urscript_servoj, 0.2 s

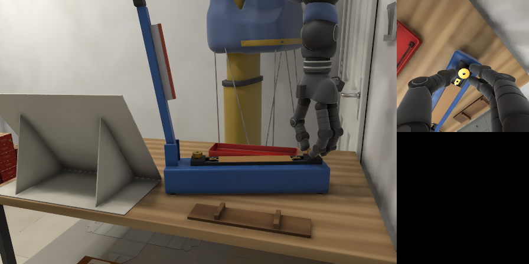R joints -12 88 -9 87 -69 -2 121, 495 -856 110, -1 0 -100, 84 -55 0, 26, tips 0 -25 177, 15 23 178, -15 23 178. Torso joints 908. Base. Camera 694 -1597 356, -57 78 -27, 81 58 -4
servoj([-0.2131, 1.5354, -0.1566, 1.5256, -1.2030, -0.0273, 2.1038])
rq_move(212)
set_thumb([0.000, -0.025, 0.177])
set_index([0.015, 0.023, 0.178])
set_middle([-0.015, 0.023, 0.178])
set_torso([0.908])
set_base([0.000, 0.000, 0.0000])

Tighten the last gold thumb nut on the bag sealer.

servoj([-0.1828, 1.5431, -0.1979, 1.5258, -1.1928, -0.0198, 1.6967])
set_thumb([0.000, -0.025, 0.176])
set_index([0.015, 0.022, 0.178])
set_base([0.000, 0.000, 0.0001])
